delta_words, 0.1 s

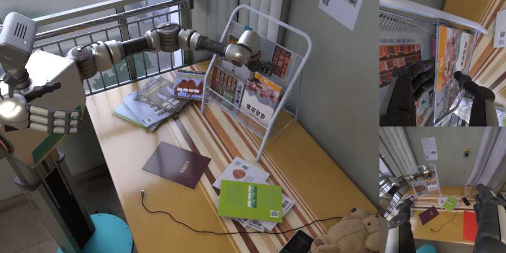R -328 587 648, 81 33 49, 51 3 -86, 126, tips 0 -75 145, 23 74 147, 0 74 147, -23 74 147. L 271 1031 1278, 33 91 26, -70 42 -58, 40, tips 0 32 145, 23 -26 146, 0 -26 146, -23 -25 146. Base. Camera 1444, -3 72 69, 100 4 0

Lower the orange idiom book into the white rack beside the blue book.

R right 0 L left 19 up 17 near 17 tipaway 1 ccw 1 tipright 1 open 1t500498500i500498500m500498500r500497500 B500500500
